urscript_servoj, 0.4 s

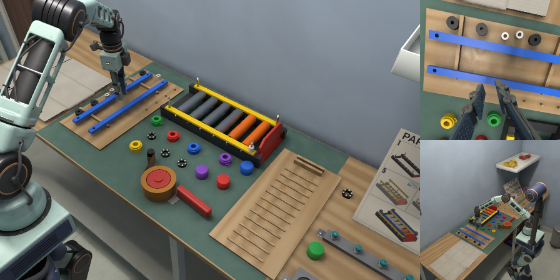R joints -10 47 23 80 -20 57 101, 562 238 104, 0 0 -100, 90 44 0, 25. Torso joints 370. Base. Camera -100 -663 924, 57 42 -70, 61 -79 2
servoj([-0.1672, 0.8172, 0.4043, 1.4022, -0.3504, 0.9971, 1.7643])
rq_move(210)
set_torso([0.370])
set_base([0.000, 0.000, 0.0000])

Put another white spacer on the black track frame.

servoj([-0.3415, 0.9866, 0.3960, 1.1248, -0.3712, 1.0970, 1.9048])
